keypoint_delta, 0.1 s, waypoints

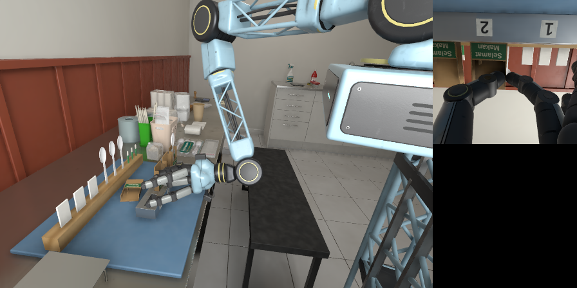R -149 377 637, -97 20 14, -14 -2 -99, 0, tips 0 -12 175, 30 109 168, 0 12 179, -30 114 166. Base. Camera 482, 2 37 93, 100 -7 0

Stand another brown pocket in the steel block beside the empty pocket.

R500500500501500505500500496t500498500i500499501m500501500r500499501 B501500500
